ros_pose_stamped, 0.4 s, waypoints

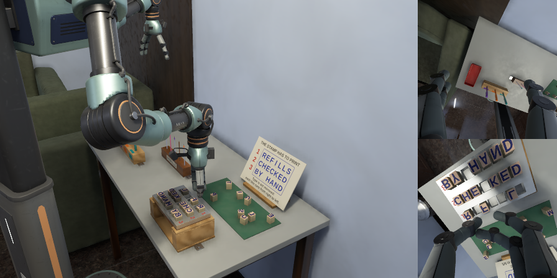R 240 -360 128, -4 -4 -100, 71 70 -6, 4, tips 0 -18 145, 12 18 145, -12 -12 128. L 656 238 375, 0 0 -100, 0 -100 0, 126, tips 0 75 145, 12 -74 147, -12 -74 147. Base. Camera -433 -934 733, 70 56 -44, 62 -78 -1
right_pose: {position: {x: 0.2404, y: -0.3595, z: 0.1280}, orientation: {x: -0.384, y: -0.923, z: 0.029, w: 0.011}}
right_gripper: {position: 0.0041}
right_thumb: {thumb_x: 0.0000, thumb_y: -0.0179, thumb_z: 0.1455}
right_index: {index_x: 0.0115, index_y: 0.0183, index_z: 0.1446}
right_middle: {middle_x: -0.0115, middle_y: -0.0118, middle_z: 0.1281}
left_pose: {position: {x: 0.6561, y: 0.2377, z: 0.3750}, orientation: {x: -1.000, y: 0.000, z: 0.001, w: 0.001}}
left_gripper: {position: 0.1261}
left_thumb: {thumb_x: 0.0000, thumb_y: 0.0751, thumb_z: 0.1454}
left_index: {index_x: 0.0115, index_y: -0.0741, index_z: 0.1465}
left_middle: {middle_x: -0.0115, middle_y: -0.0741, middle_z: 0.1465}
base: {forward: 0.0000, left: 0.0000, turn_left: 0.000}

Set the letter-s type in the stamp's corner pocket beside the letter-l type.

right_pose: {position: {x: 0.3018, y: -0.4077, z: 0.1055}, orientation: {x: -0.117, y: -0.993, z: 0.014, w: 0.001}}
right_gripper: {position: 0.0037}
right_thumb: {thumb_x: 0.0000, thumb_y: -0.0180, thumb_z: 0.1447}
right_index: {index_x: 0.0115, index_y: 0.0178, index_z: 0.1463}
right_middle: {middle_x: -0.0115, middle_y: -0.0116, middle_z: 0.1289}
left_pose: {position: {x: 0.6561, y: 0.2367, z: 0.3752}, orientation: {x: -1.000, y: 0.000, z: 0.001, w: 0.001}}
base: {forward: -0.0004, left: 0.0004, turn_left: 0.000}
